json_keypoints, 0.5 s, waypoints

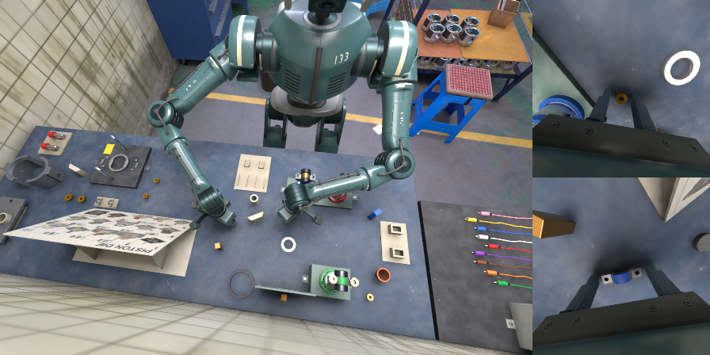R 488 -270 837, -1 -1 -100, -47 -88 1, 82. L 453 -18 843, 0 2 -100, 72 -70 -1, 36. Base. Camera 692 -55 1697, -41 -8 -91, -12 99 -4
{"right": {"points": [488.7, -269.1, 956.6, 511.9, -224.9, 836.1, 464.1, -315.4, 837.1]}, "left": {"points": [453.3, -20.0, 962.5, 473.0, -37.8, 842.1, 432.6, 1.4, 842.9]}, "base": [0.0, 0.0, 0.000]}

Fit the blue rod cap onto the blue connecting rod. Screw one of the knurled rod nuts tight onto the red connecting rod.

{"right": {"points": [487.7, -268.7, 955.4, 505.5, -235.0, 835.1, 468.9, -304.3, 835.8]}, "left": {"points": [453.5, -20.6, 962.2, 473.5, -38.5, 841.9, 433.1, 0.6, 842.6]}}
